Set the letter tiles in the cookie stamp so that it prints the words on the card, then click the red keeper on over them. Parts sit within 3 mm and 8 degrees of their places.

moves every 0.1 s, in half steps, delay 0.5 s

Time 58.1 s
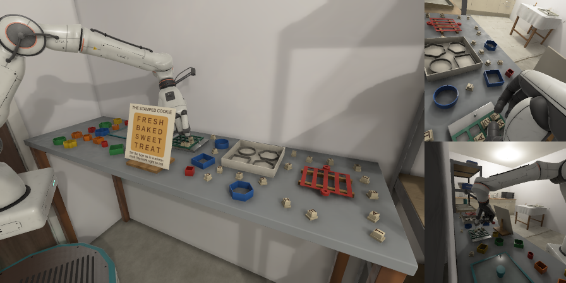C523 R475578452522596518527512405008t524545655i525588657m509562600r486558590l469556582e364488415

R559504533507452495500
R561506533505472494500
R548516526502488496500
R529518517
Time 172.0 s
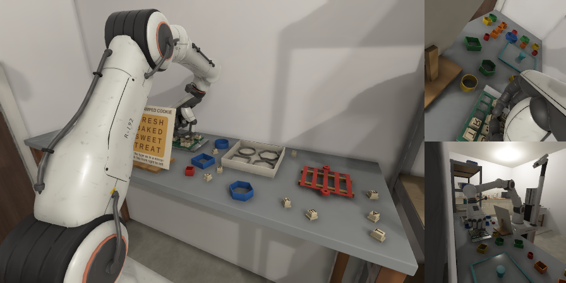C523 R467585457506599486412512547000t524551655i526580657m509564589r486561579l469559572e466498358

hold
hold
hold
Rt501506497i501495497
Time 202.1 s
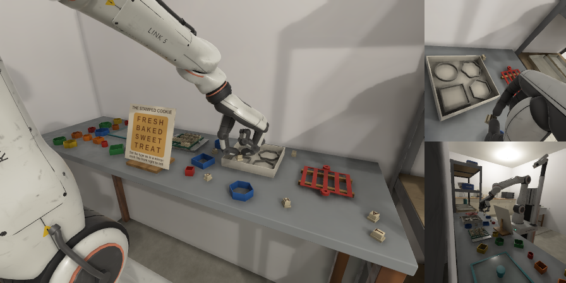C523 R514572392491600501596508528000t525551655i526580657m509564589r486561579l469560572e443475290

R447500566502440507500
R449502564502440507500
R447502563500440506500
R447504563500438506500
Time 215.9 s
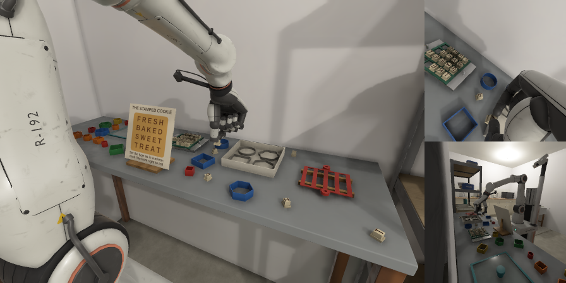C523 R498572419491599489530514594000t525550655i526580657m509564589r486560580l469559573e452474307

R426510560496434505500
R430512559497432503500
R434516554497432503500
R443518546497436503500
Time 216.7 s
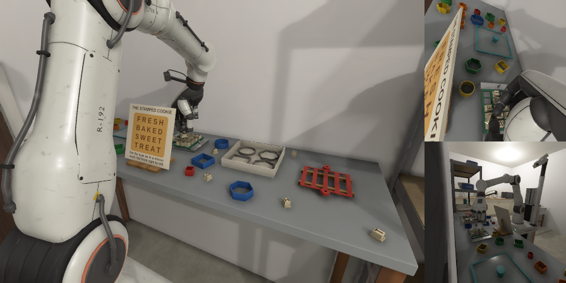C523 R467576446506598480438519576000t525550655i526580657m509564589r486560580l469559573e460484340

R496506502
R501500498
hold
hold
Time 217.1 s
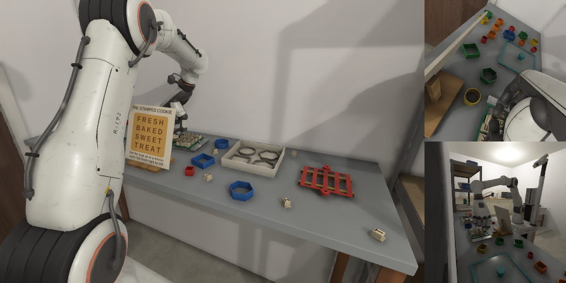C523 R459581452512597481417520551000t525550655i526580657m509564589r486560580l469559573e460492353

hold
hold
R503498497
Rt500508496r500502499l500501500
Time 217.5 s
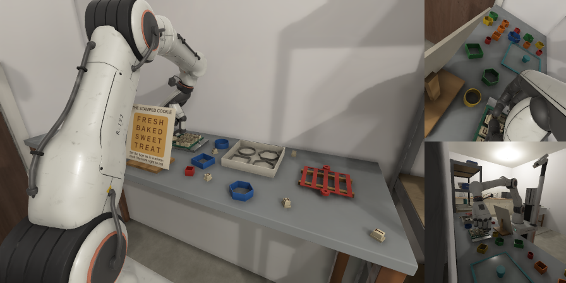C523 R459582453512597481416520550000t525550655i526580657m509564589r486560580l469559573e460493354

R503496497
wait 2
R500506497502502501500
R500514497502504501500
R501516496
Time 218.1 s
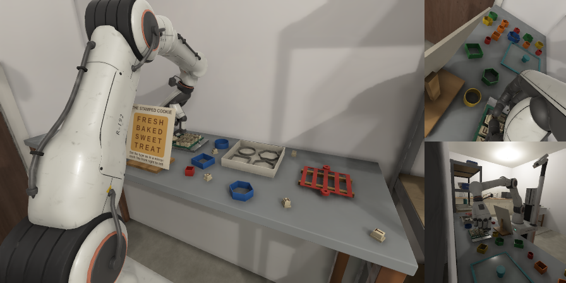C523 R459582453512597481416520550000t524551655i526580657m509564589r486561579l469560572e460493354

R500512497
R501508498
R501504498
R499500502
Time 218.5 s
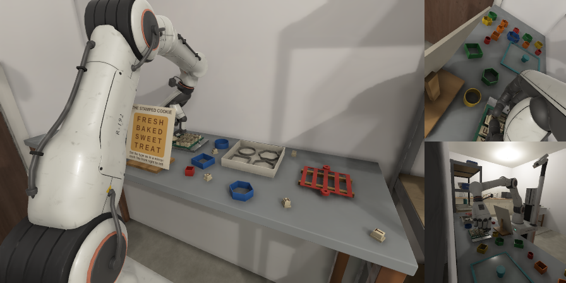C523 R459583453511598481416519551000t524551655i526580657m509564589r486561579l469560572e460493354

R497500503
R499500502503500500500
R501500498504500501500
R502500494512500505500
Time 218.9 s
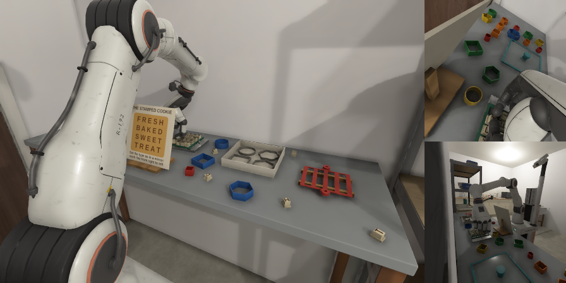C523 R459586453511598481416519551000t524551655i526580657m509564589r486561579l469560572e461493354

R502500491516500509500
R504498493513500506500
R503498497
hold
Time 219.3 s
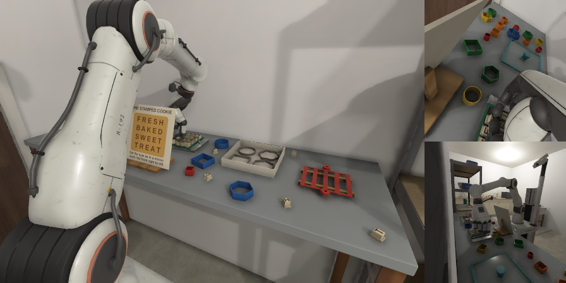C523 R459586453511598483416519552000t524551654i526580657m509564589r486561579l469560572e461493354

hold
R500498497500502500500t501506497i501494497
Rt500502499i500498499
R500498497500502500500t500499500i500501500
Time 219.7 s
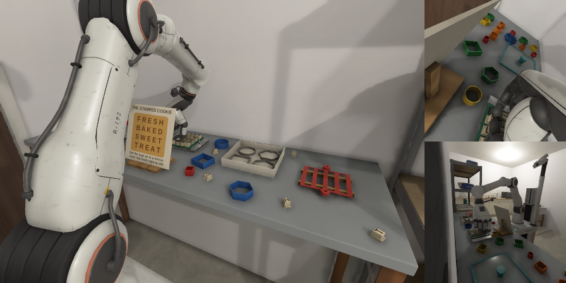C523 R459586453507599491416511553000t524551654i526580657m509564589r486561579l469560572e461490350

R501494498500502500500
R503474497500500500500t500499500
R508456491500502500500t500495500i499506500m500499505r500499502l500499502
R526454472500522500500i499507500m500499508r500497509l501497507
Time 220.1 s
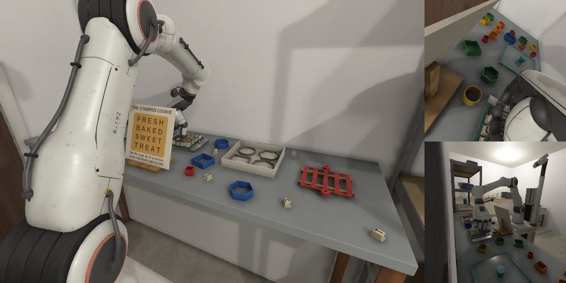C523 R459586453507599491416511554000t524550654i526580657m509564589r486561579l469560572e461490350

R548464452502546501500t501497500m499500508r500498506l501498505
R565474435503560503500m499500508r500496506l501498506
R572484427502564501500m500499507r500497505l500500504
R573490426501562498500l500500502
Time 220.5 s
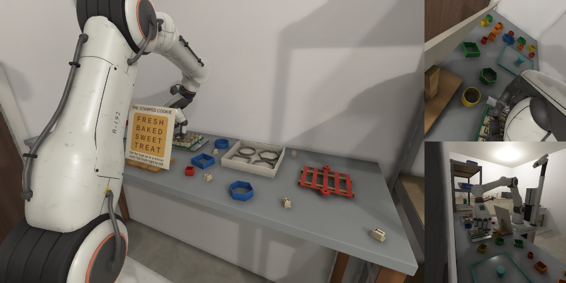C523 R459582453507599491417511555003t524548654i526582657m509563591r486561580l468560573e461489348

R574490424501560498500m500500503r500500503l501500502
R576490422501558498500r500501502
R578492422500558497500r500501502l501500502
R580494421500558497500m500500501r500501502l500499502
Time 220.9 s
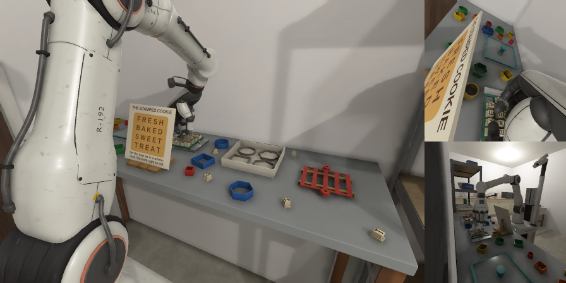C523 R472576440501599490445509583008t524545654i525588657m509562602r486556589l469557581e459480329

R578496419500558497500
R576496422498556496500
R578496422498556496500l501500500
R578498422498556496500
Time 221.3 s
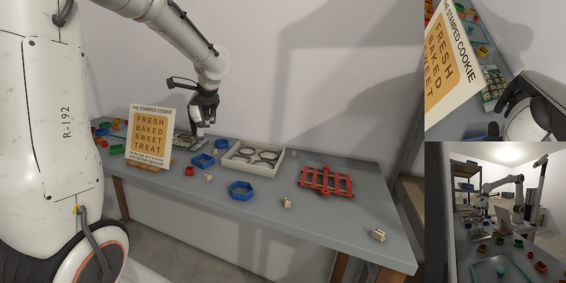C523 R488575424496600492488508599008t524545654i525588657m509562604r486556593l470557583e454475311

R576498422498554496500
R578498422497554495500
R578498422497554495500
R576500425497554495500
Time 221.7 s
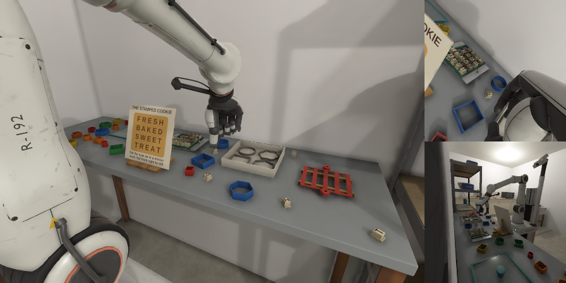C523 R505574407493600495531507595008t524545654i525588657m509561605r486557594l469556585e447474298

R577500424497556495500
R577500424497556495500
R577500424495558496500
R576502425494558495500
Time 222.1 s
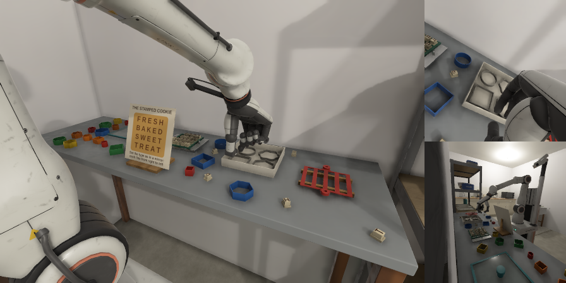C523 R521574390492600499567506574008t524545654i525588657m509561605r486557594l470556584e441475292

R576502425494558495500
R576500425494560495500
R575502427494560495500
R573504428494562495500
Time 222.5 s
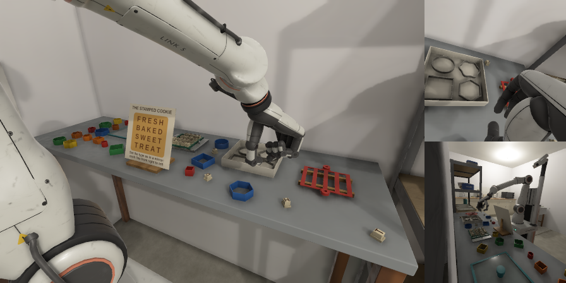C523 R537574374493600502592505539008t524545654i525588657m509561605r486557594l470556584e439475292

R572506430494564498500
R572506430494568498500
R569506433493568496500
R566508438493570496500
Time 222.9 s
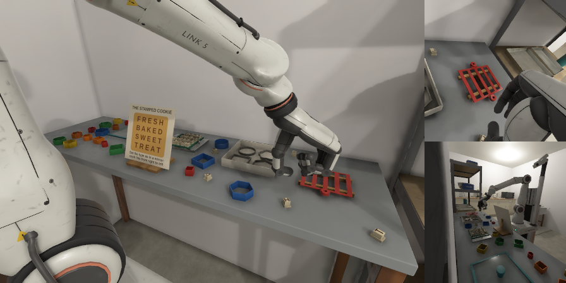C523 R553575358496600503600504495008t524545654i525588657m509561605r486557594l470556584e443474296

R559512445494566498500
R549514455493560499500
R537514466493550499500
R526514475496538499500
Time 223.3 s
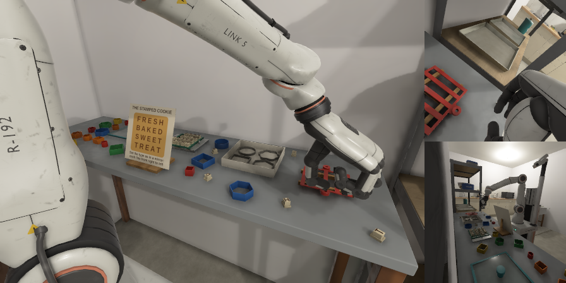C523 R568576343498600503585503448008t524545654i525588657m509561605r486557594l470556584e455475304

R518514481496524499500
R509508489
R503502497
hold
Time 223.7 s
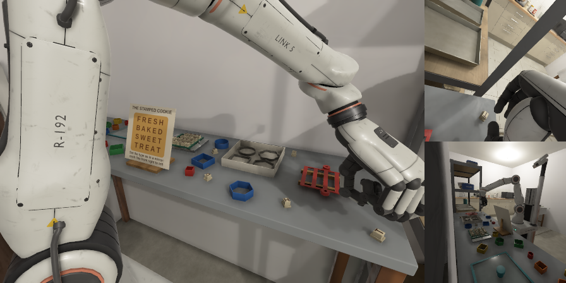C523 R579579332500600501554501416008t524545654i525588657m509561605r486557594l470556584e471478312

R499500502500500500500
R499502502
R500514500
R500526500
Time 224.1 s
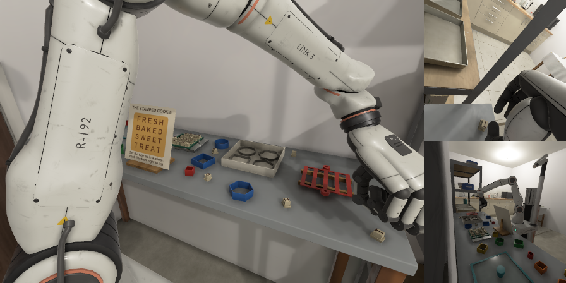C523 R582581329500600500545500410008t524545654i525588657m509561605r486557594l470556584e476480314

R497532500
R497530500t500502500i500497499
R500522500r500500499
R498516499r499500500
R498508499t500504500i501495500r499500500
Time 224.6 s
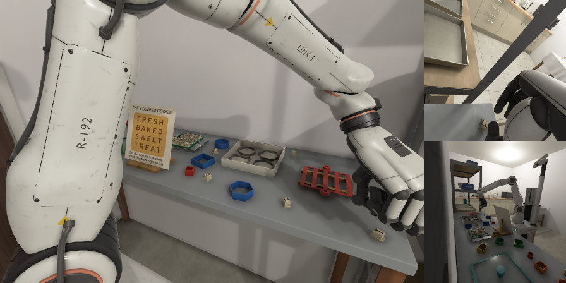C523 R582583330500600500544500410008t524545654i525588657m509561605r486557594l470556584e477480315

R497504500
Rt500504500i501495500
Rt500503500i500495500r501500500
Rt500499499i500499499
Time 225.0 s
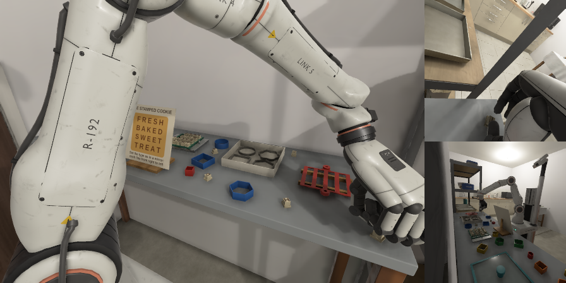C523 R582589330500600500544500410005t525547654i525586656m509561605r486557594l470556584e479481316

Rt500502498i500496498m500500498r500501498l500500498
Rt501506496i501494496m500499495r500500496l501500496
Rt501507497r500500496
Rt501508497i501493497m500500495r500500496l501501496
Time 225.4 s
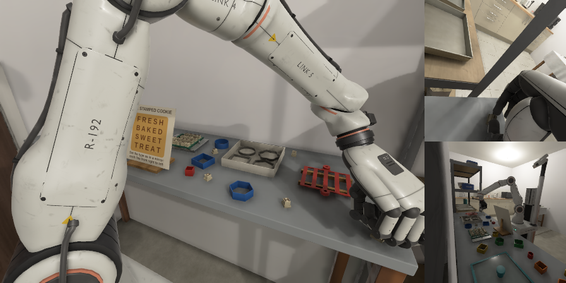C523 R582590330500600500544500410000t525550655i526582657m509562605r485557594l470556584e479481316

R497498500m500500495r500500496l501501496
Rm500500496r500500496
Rm500500496r500501496l500501497
Rm500500496r500501496l500501497
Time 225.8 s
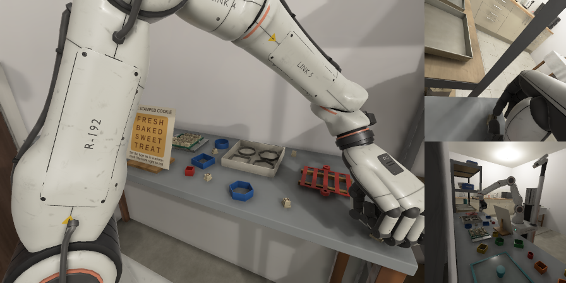C523 R582590330500600500544500410000t524549654i526581657m509561602r486557591l470556581e479481316

Rm500500496r499501496l500501497
R499486502m500501497r499501497l500501497
R497464503
R490448521502508501500m500502498r500502498l500501499
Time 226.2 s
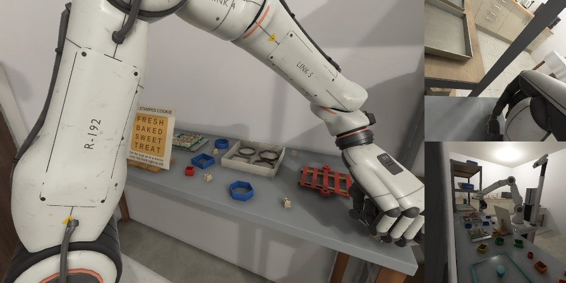C523 R581590330500600500544500410000t525550655i526581657m509561596r486557586l470557577e479481316

R474448549502522504500
R460460576502534504500
R444472591503540505500i502492496m500501499r499502499
R436482595505540507500
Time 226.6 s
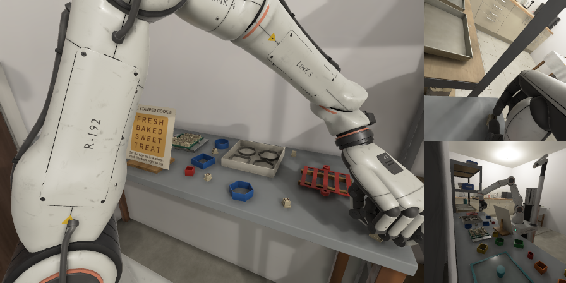C523 R581588330500600500545500410000t525550655i526581657m509562591r486558581l469559573e478480315

R430488595505538509500
R425492596505536509500
R422494596505534507500
R419496594506532505500
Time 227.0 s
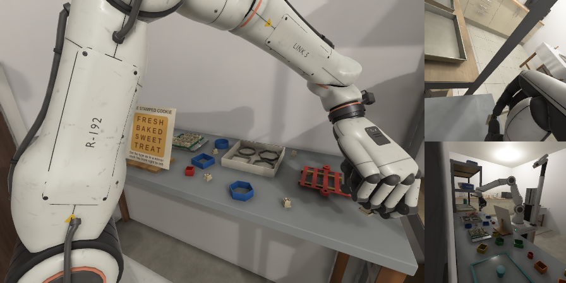C523 R575578343499600502527502404001t525550655i526581657m509563589r486560580l469559572e479482320

R418498591508530506500
R416498591506528508500
R416498591506528508500
R415500588508526506500
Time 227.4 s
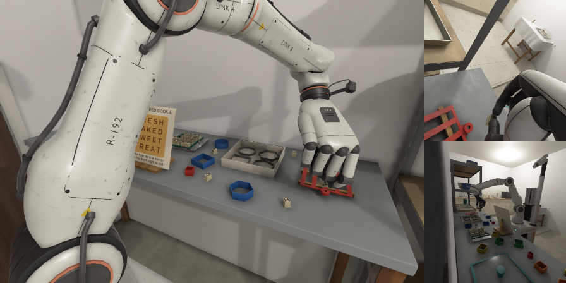C523 R560575364496600506499506400001t525550655i526581657m509564589r485561579l469559572e481486329

R414500587506524505500
R412500586506524505500
R411502584506522505500
R408502585507520504500
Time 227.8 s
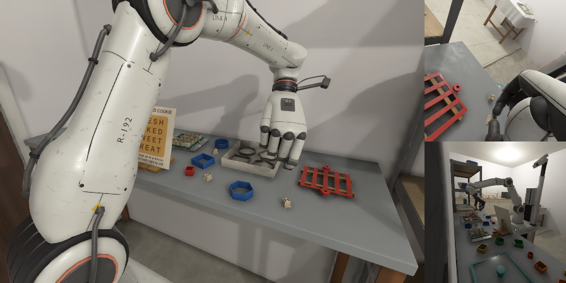C523 R542575384494599510477508403001t525550655i526581657m509564589r485561579l469559572e480488337

R408502585507520504500
R406502583508518506500
R409502580508516506500
R409502577507514504500
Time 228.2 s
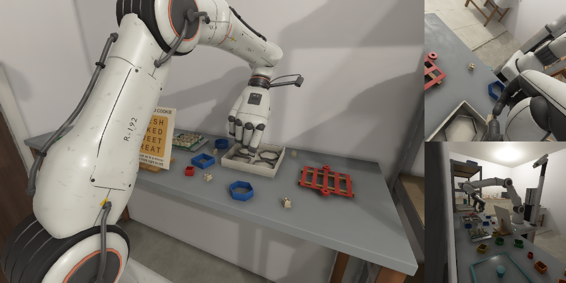C523 R524575403494599514459511409001t525550655i526581657m509564589r485561579l469559572e478491344

R403502578507512504500
R400504575506508505500
R400504573
R399506567505500504500
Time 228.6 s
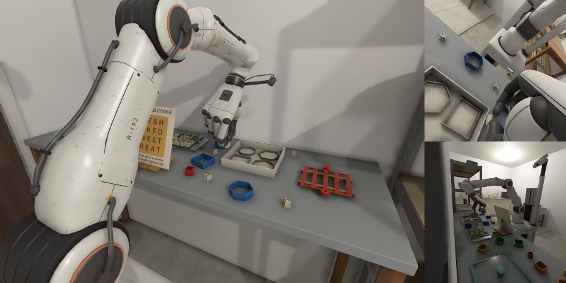C523 R504576422494598518447512416001t525550655i526581657m509564589r485561579l469559572e474495351

R397506560505496504500
R402508551505492504500
R411510538502492504500
R432514521502494504500
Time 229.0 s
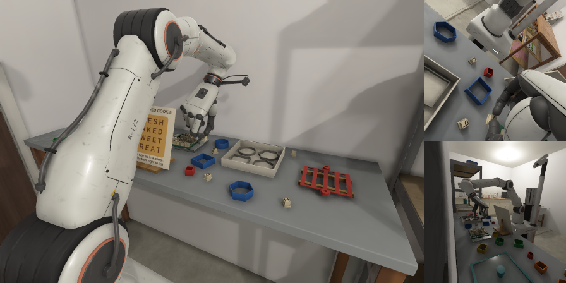C523 R483576439494598520441513421001t525550655i526581657m509564589r485561579l469559572e468500360

R454516511503496503500
R474512507503496503500
R490506502
hold
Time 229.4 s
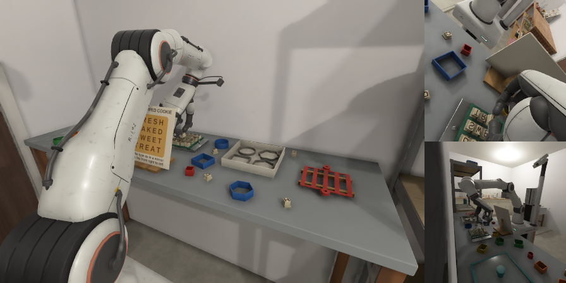C523 R462578452492597521443513419001t525550655i526581657m509564589r485561579l469559572e461507368

hold
hold
hold
hold
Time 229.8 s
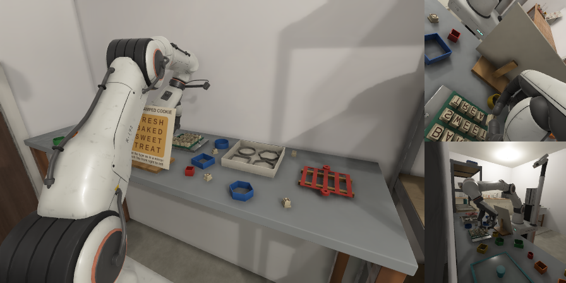C523 R453581454491597521446512417001t525550655i526581657m509564589r485561579l469559572e458508369

R501496496
hold
R503498497
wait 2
R503504497499504502500
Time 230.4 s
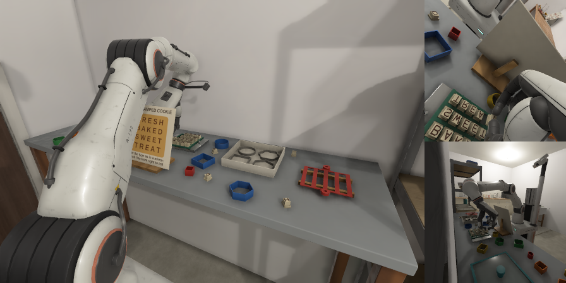C523 R453581455490597521446513417001t525550655i526581657m509564589r485561579l469559572e458508369

R503510497496506502500
R503514497
R501512498
R500508497
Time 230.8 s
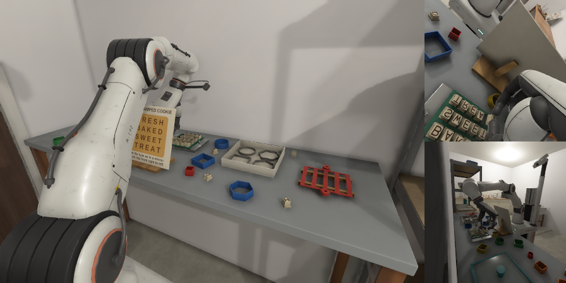C523 R453581455490597521446513417001t525550655i526581657m509564589r485561579l469559572e459508369

R501504496
R501502493
R502500491
R502500494
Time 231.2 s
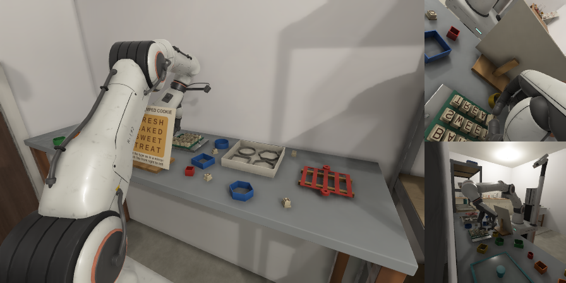C523 R453584454489597520444510418001t525550655i526581657m509564589r485561579l469559572e459509370

R503500497497500500500
R500502500488500495500
R499502504484500491500
R497502503488500493500
